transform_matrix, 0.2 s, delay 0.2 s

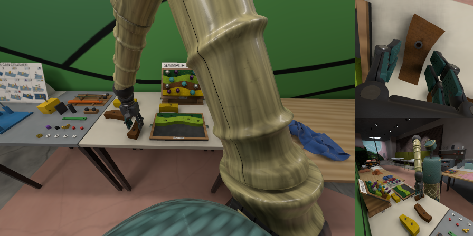R 677 -55 53, 0 0 -100, 55 84 0, 56. Base. Head -28 41. Camera 125 -40 535, 67 -35 -66, -47 -88 0
matrix: -0.836 0.548 0.002 0.677 0.548 0.836 -0.001 -0.055 -0.003 0.000 -1.000 0.053; gripper: 0.056
base: 0.000 0.000 0.000
head: -0.488 0.714

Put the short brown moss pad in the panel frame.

matrix: -0.837 0.548 0.003 0.678 0.548 0.837 -0.002 -0.055 -0.003 0.000 -1.000 0.047
head: -0.487 0.714
